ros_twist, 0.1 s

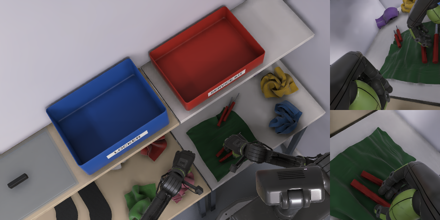R 357 -70 22, -1 5 -100, 99 10 0, 18, tips 15 30 125, 21 63 125, 4 63 125, -12 63 122, -27 65 109. L 405 103 89, 15 -21 -97, -55 79 -25, 0, tips 21 -44 80, 17 -48 125, 7 -44 75, -10 -40 66, -22 -38 60. Base. Camera -57 321 1932, 36 -13 -92, -55 -83 -10

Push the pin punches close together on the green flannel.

right_twist: {linear: {x: 0.026, y: -0.004, z: 0.034}, angular: {x: -0.05, y: 0.01, z: 0.09}}
right_gripper: {position: 0.018}
right_thumb: {thumb_x: 0.000, thumb_y: 0.000, thumb_z: 0.000}
right_index: {index_x: 0.000, index_y: 0.000, index_z: 0.000}
right_middle: {middle_x: 0.000, middle_y: 0.000, middle_z: 0.000}
right_ring: {ring_x: 0.000, ring_y: 0.000, ring_z: 0.000}
right_little: {little_x: 0.000, little_y: 0.000, little_z: 0.000}
left_twist: {linear: {x: 0.000, y: 0.000, z: 0.000}, angular: {x: 0.00, y: 0.00, z: 0.00}}
left_gripper: {position: 0.000}
left_thumb: {thumb_x: 0.000, thumb_y: 0.000, thumb_z: 0.000}
left_index: {index_x: 0.000, index_y: 0.000, index_z: 0.000}
left_middle: {middle_x: 0.000, middle_y: 0.000, middle_z: 0.000}
left_ring: {ring_x: 0.000, ring_y: 0.000, ring_z: 0.000}
left_little: {little_x: 0.000, little_y: 0.000, little_z: 0.000}
cmd_vel: {linear: {x: 0.000, y: 0.000}, angular: {z: 0.00}}
